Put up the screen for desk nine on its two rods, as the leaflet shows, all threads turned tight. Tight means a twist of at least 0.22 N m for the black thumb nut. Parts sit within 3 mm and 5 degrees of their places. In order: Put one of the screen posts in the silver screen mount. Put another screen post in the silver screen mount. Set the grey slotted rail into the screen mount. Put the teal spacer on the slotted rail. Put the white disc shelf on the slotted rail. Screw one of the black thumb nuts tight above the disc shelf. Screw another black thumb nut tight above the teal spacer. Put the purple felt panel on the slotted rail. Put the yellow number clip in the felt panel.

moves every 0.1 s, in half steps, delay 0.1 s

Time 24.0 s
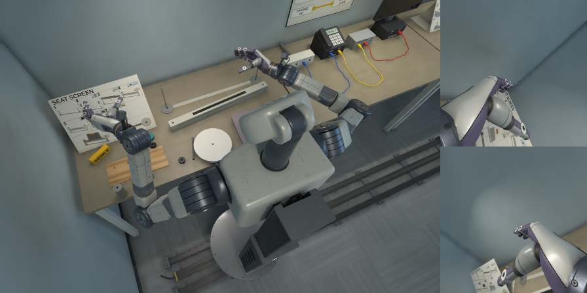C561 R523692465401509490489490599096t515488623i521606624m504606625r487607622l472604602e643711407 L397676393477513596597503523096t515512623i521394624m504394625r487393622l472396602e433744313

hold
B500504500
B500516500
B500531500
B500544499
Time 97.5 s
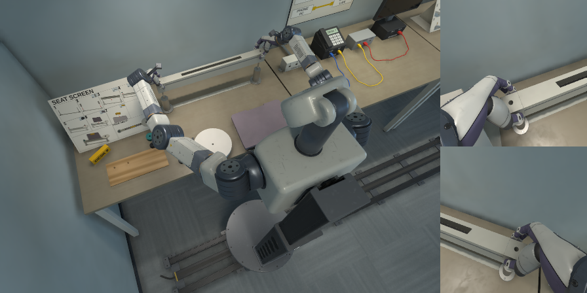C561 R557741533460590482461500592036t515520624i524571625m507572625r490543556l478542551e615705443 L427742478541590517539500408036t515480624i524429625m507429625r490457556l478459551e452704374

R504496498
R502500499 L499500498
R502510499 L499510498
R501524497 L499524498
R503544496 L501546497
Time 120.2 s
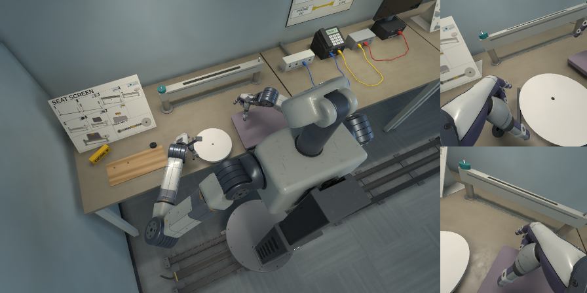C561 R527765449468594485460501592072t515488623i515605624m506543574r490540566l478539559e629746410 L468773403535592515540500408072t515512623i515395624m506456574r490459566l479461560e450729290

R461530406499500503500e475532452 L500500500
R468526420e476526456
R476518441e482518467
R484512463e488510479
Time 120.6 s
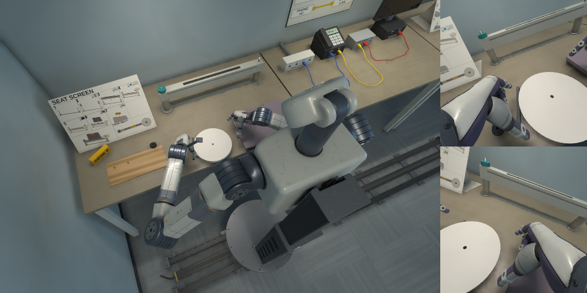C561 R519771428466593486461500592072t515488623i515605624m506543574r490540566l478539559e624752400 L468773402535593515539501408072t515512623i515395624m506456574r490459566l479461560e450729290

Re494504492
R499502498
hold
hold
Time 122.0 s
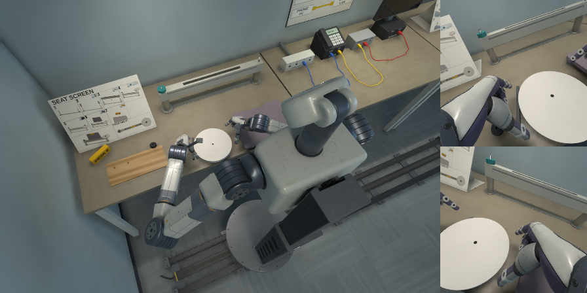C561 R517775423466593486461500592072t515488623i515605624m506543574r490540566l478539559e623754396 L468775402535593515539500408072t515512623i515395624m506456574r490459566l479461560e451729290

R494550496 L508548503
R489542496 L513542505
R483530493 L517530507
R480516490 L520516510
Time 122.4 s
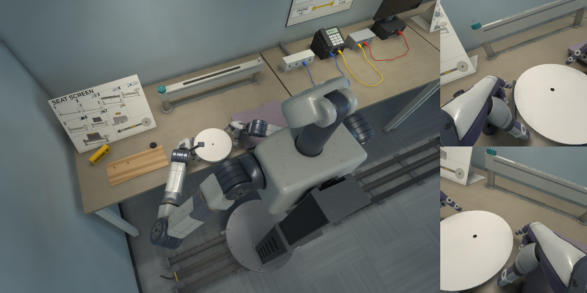C561 R516784423466593486461500592072t515488623i515605624m506543574r490540566l478539559e623755393 L470785403535593515539500408072t515512623i515395624m506456574r490459566l479461560e455734291

R478506491e480502501 L522506509
R478502491 L521502507
R480500492 L520500508499500498500
R482500491t505503501 L519500506t504498501
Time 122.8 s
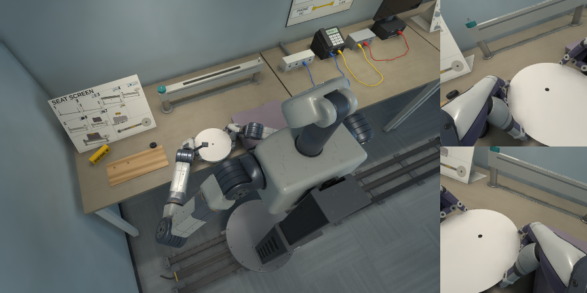C561 R512787421466593486462500592075t511486622i513607623m506543574r490540566l478539559e619756392 L474787405534593515539501408074t511514622i513393623m506456574r490459566l479461560e458737292

R485500492t508504502i504497502 L516502506t507497502i504502502
Rt510505503 Lt510497502
Rt512507504i506494503 Lt512496503i507504503
Rt513507503i507493503 Lt513494503i507505503
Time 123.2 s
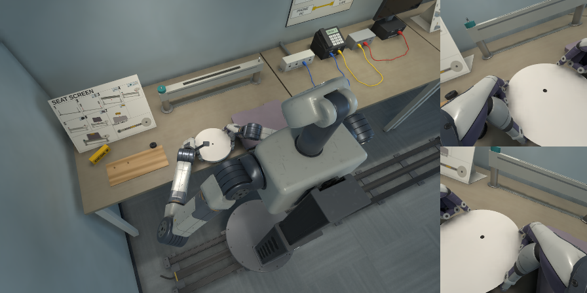C561 R511787421466593486462500592078t508484621i511610621m506543574r490540566l478539559e618756392 L474787405534593515540500408077t508516621i511391622m506456574r490459566l479461560e458738293

Rt514508504i507492504 Lt514493503i508507503
Rt515509504i507492504 Lt515492504i508508504
R488498490t515510504i507492504 L515498504t515491504i508508504
R488492490t516511504 L517494503t515490504i508509504
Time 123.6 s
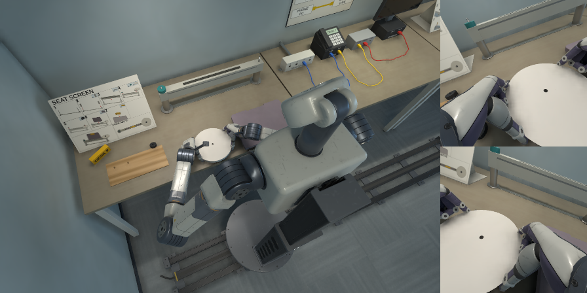C561 R511787421466593487462499593078t510483621i513608623m506543574r490540566l478539559e619756392 L474787405534593515540500408078t510517621i513391622m506456574r490459566l479461560e458738293

R487484491t517512504i507491504 L517486503t516489504i508509504
R486474489t517513504 L517476503t517488504i508510504
R486462489t517514505i507490504 L517466503t517487504
R486458489t518515505i507490504 L518462505t517487504i507511504
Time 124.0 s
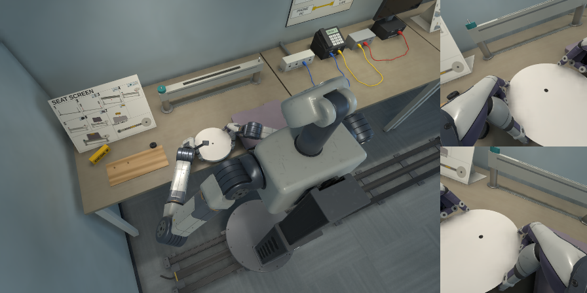C561 R511785421467593487462500592077t512483621i514608623m506543574r490540566l478539559e618756392 L474785405534593514540500408077t512516621i514391622m506456574r490459566l479461560e457737293

R484462490t518516505 L518464505t517486504
R484468490t519517505i507489504 L518470505t518486504i507512504
R485478487t519518505 L518482505t518485504i507513505
Rt519518505 Lt519484504i507514505
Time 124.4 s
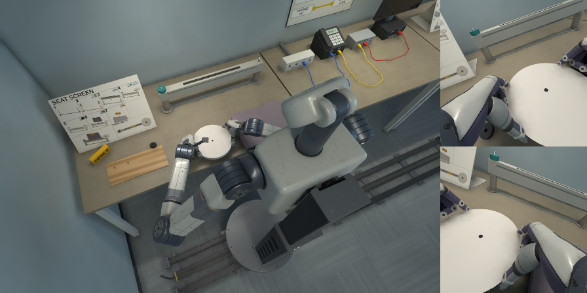C561 R512778421467593486462500592077t512484621i515608623m506543574r490540566l478539559e617755394 L474778405534593514539500408076t513515622i515391622m506456574r490459566l479461560e455736293

Rt519518504i506486505 Li507515505
R484494490t519518504i506485505 Lt520484504i507516505
Rt519518504 Lt519483505i506517506
Rt520519504i506484506
Ri506483505 Lt519482505i507518506 B500499500
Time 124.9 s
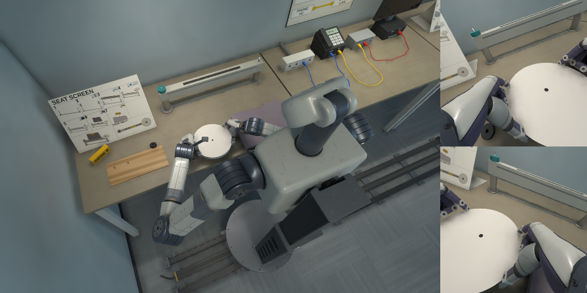C561 R512777421467593486462500592076t513485622i515609622m506543574r490540566l478539559e617755394 L473777405534593514539500408076t513515622i515391622m506456574r490459566l479461560e455735293

Rt520520504 Lt519481505i506519506 B500498500
Ri506483505 Li506519506 B500498500
Rt521523505i506483505 Lt519479506 B500497500
Rt521525505 Lt519478505i506519505 B500496500
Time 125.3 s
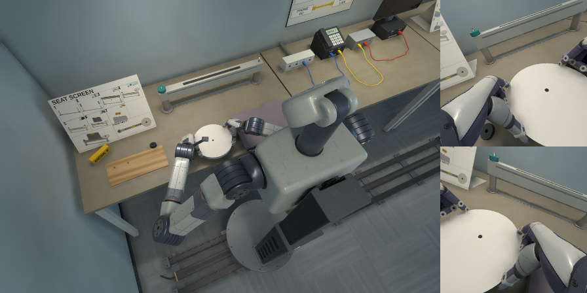C561 R512777422467594487462500592077t514483621i515607623m506543574r490540566l478539559e618755394 L474777405534593514539500408077t514516621i515392623m506456574r490459566l479461560e455735294

Rt521526505 Lt520476506 B500496500
Rt521527506 Lt520475506i506519505 B500496500
Rt520528506 Lt520475506 B500495500
Rt520529506 B500494500
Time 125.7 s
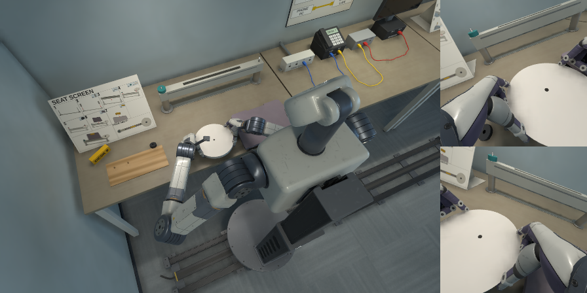C561 R514777423467594487462500592077t515483621i515606623m506543574r490540566l478539559e619755395 L476777406534593514539499408075t514514622i515393623m506456574r490459566l479461560e457735294

Rt520530506i505483505 Lt520478504i506520506 B500493500
Rt520531506 B500493500
Rt520532505 B500492500
Rt520532505 B500492500
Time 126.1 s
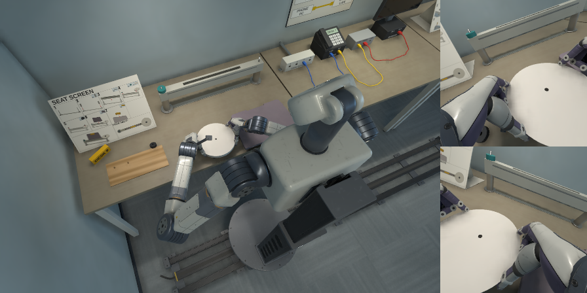C561 R517777424467593486462500592076t515484621i515606624m506543574r490540566l478539559e622755396 L478777407534593514539500408074t514514622i515393623m506456574r490459566l479461560e459735295

Rt520533505 Lt521477504 B500492500
Rt520533505 Lt521476504 B500492500
Ri506482505 B500491500
Rt521534504i506481505 Lt521475504 B500490500
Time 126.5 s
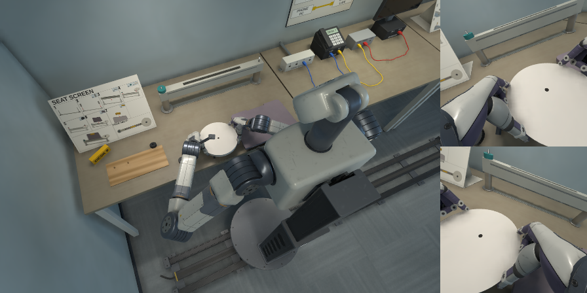C561 R520777425467594486461500592075t514485622i515607623m506543574r490540566l478539559e625755397 L481777409534593514539500408074t514514622i515393623m506456574r490459566l479461560e463735297

Rt521534505 Li506520505 B499490500
Rt521533505i506480506 B499490500
Rt520533505 Lt521474504 B501490500
Rt520532505i505479506 B501489500
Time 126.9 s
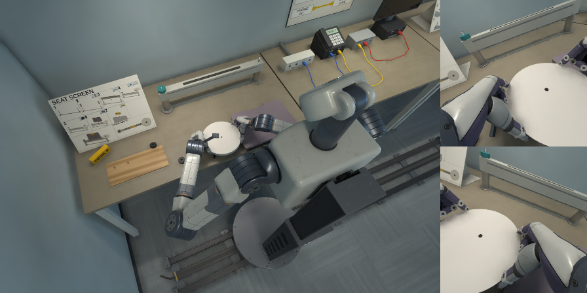C561 R524777426467594486461500592075t514485622i515607623m506543574r490540566l478539559e629755399 L485777410534593514539500408074t514514622i515393623m506456574r490459566l479461560e467735298

Lt520475505 B499489500
Ri506479505 Lt520474504 B499489500
Li506520505 B500489500
Ri506478505 Li506519505 B500489500
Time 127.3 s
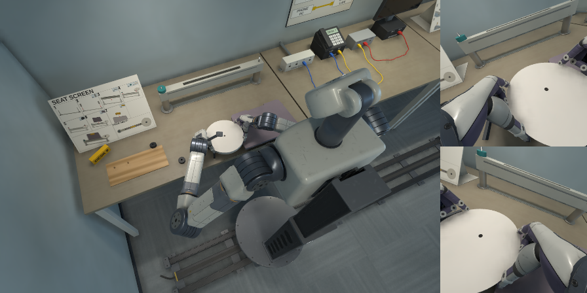C561 R528777428467594486462500592074t514486622i515607623m506543574r490540566l478539559e634755401 L490777412534593514539500408073t513513623i515392623m506456574r490459566l479461560e471735300

B500489500
L522498505i506519506 B500489500
Rt520529504i505475507 Li506519506 B500489500
Rt520528504 Lt521478504i506519506 B500489500
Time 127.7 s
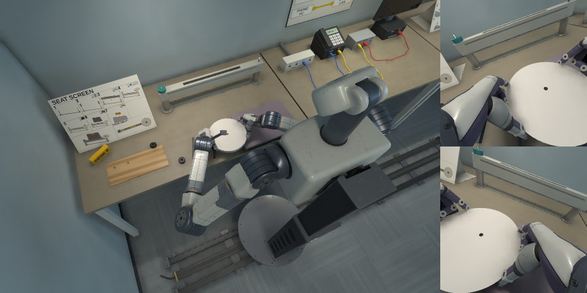C561 R533777430467594486461500592073t514488623i515609622m506543574r490540566l478539559e638755403 L494778414534593514539500408072t513510623i515390622m506456574r490459566l479461560e475735302

Ri505474507 B500489500
Ri506473507 B500490500
Lt522478504 B500490500
Rt520528504i506473506 Lt523479504 B500490500
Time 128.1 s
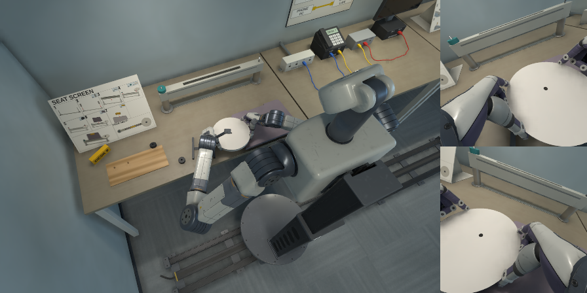C561 R537777432467594487462500592073t514487623i515608623m506543574r490540566l478539559e642755404 L498777416534593514539499408073t513511623i515389622m506456574r490459566l479461560e480735304

Ri506473506 Lt523479503 B500490500
Ri506473506 Lt523480503 B500490500
Lt523480503 B500491500
Ri506472506 B500491500
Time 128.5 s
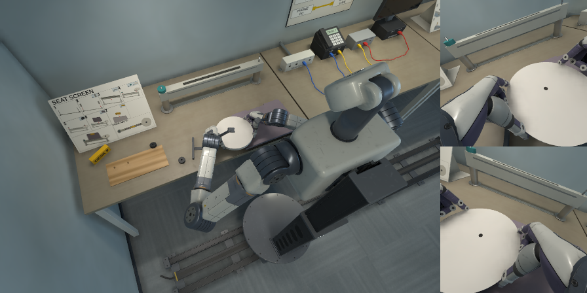C561 R541777434467594487462500592073t514487623i515607623m506543574r490540566l478539559e646755406 L502777417534593514539500408073t514511623i515390622m506456574r490459566l479461560e483735305

Lt523480503 B500492500
B500492500
B500493500
B500493500
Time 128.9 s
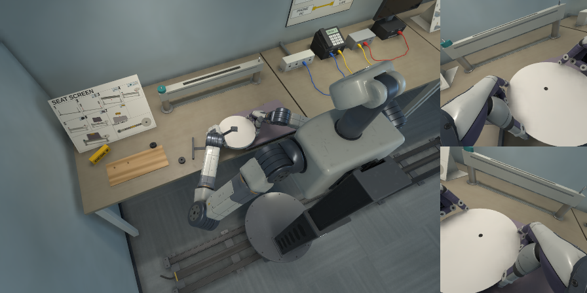C561 R544777435467594487462500592073t514487623i515607623m506543574r490540566l478539559e650755408 L506777419534593514539500408073t514512623i515390622m506456574r490459566l479461560e487735307

Ri506471506 Lt523480503 B500494500
B500494500
Ri506472506 Lt523481503 B500495500
B500495500
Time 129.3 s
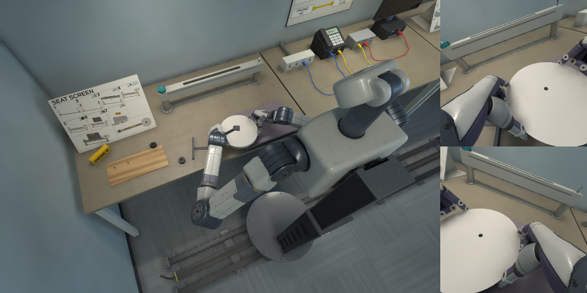C561 R547777436467594487462500592073t514487623i515607623m506543574r490540566l478539559e652755409 L508777420534593514539500408073t514512623i515391622m506456574r490459566l479461560e489735308

B500496500
B500497500
B500498500
B500498500
